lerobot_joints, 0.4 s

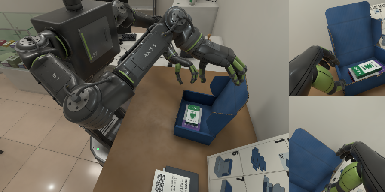R joints 85 19 -67 95 38 -85 58, 597 -11 311, 29 4 -95, 94 14 30, 77, tips 15 2 124, 21 93 126, 4 94 125, -12 94 122, -27 92 108. L joints 37 62 -62 130 3 -49 98, 471 152 130, 38 -46 -80, -92 -13 -37, 41, tips 16 -21 124, 21 -76 125, 4 -78 125, -13 -77 121, -27 -78 109. Torso joints 424. Base. Camera 570 -425 609, -36 59 -72, 88 47 -6
{"right_j1.pos": 84.5, "right_j2.pos": 19.1, "right_j3.pos": -66.8, "right_j4.pos": 94.7, "right_j5.pos": 38.1, "right_j6.pos": -84.6, "right_j7.pos": 58.0, "right_grip.pos": 80, "right_thumb_x.pos": 14.9, "right_thumb_y.pos": 1.6, "right_thumb_z.pos": 124.3, "right_index_x.pos": 20.7, "right_index_y.pos": 93.2, "right_index_z.pos": 125.6, "right_middle_x.pos": 4.1, "right_middle_y.pos": 93.6, "right_middle_z.pos": 125.4, "right_ring_x.pos": -12.3, "right_ring_y.pos": 94.2, "right_ring_z.pos": 121.6, "right_little_x.pos": -27.2, "right_little_y.pos": 92.1, "right_little_z.pos": 108.2, "left_j1.pos": 37.4, "left_j2.pos": 61.8, "left_j3.pos": -61.8, "left_j4.pos": 130.0, "left_j5.pos": 3.1, "left_j6.pos": -48.7, "left_j7.pos": 98.5, "left_grip.pos": 42, "left_thumb_x.pos": 15.7, "left_thumb_y.pos": -21.4, "left_thumb_z.pos": 124.2, "left_index_x.pos": 20.6, "left_index_y.pos": -75.6, "left_index_z.pos": 125.4, "left_middle_x.pos": 4.4, "left_middle_y.pos": -78.3, "left_middle_z.pos": 125.2, "left_ring_x.pos": -12.9, "left_ring_y.pos": -77.0, "left_ring_z.pos": 121.4, "left_little_x.pos": -27.4, "left_little_y.pos": -78.4, "left_little_z.pos": 109.5, "t1.pos": 423.8, "forward.pos": 0.0, "left.pos": 0.0, "turn_left.pos": 0.0}

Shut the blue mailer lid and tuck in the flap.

{"right_j1.pos": 87.1, "right_j2.pos": 11.6, "right_j3.pos": -67.0, "right_j4.pos": 78.2, "right_j5.pos": 38.0, "right_j6.pos": -78.0, "right_j7.pos": 52.6, "right_grip.pos": 49, "right_thumb_x.pos": 15.4, "right_thumb_y.pos": 16.6, "right_thumb_z.pos": 124.5, "right_index_x.pos": 20.7, "right_index_y.pos": 78.2, "right_index_z.pos": 125.5, "right_middle_x.pos": 4.1, "right_middle_y.pos": 77.8, "right_middle_z.pos": 125.4, "right_ring_x.pos": -12.2, "right_ring_y.pos": 77.7, "right_ring_z.pos": 121.7, "right_little_x.pos": -27.1, "right_little_y.pos": 79.6, "right_little_z.pos": 109.0, "left_j1.pos": 36.1, "left_j2.pos": 61.3, "left_j3.pos": -61.9, "left_j4.pos": 129.0, "left_j5.pos": 1.5, "left_j6.pos": -47.9, "left_j7.pos": 99.0, "left_grip.pos": 12, "left_thumb_x.pos": 15.2, "left_thumb_y.pos": -35.1, "left_thumb_z.pos": 124.3, "left_index_x.pos": 20.6, "left_index_y.pos": -61.7, "left_index_z.pos": 125.5, "left_middle_x.pos": 4.4, "left_middle_y.pos": -58.8, "left_middle_z.pos": 125.3, "left_ring_x.pos": -12.6, "left_ring_y.pos": -58.2, "left_ring_z.pos": 121.4, "left_little_x.pos": -27.6, "left_little_y.pos": -62.5, "left_little_z.pos": 109.4, "t1.pos": 424.0, "forward.pos": -0.1, "left.pos": -0.1, "turn_left.pos": 0.0}
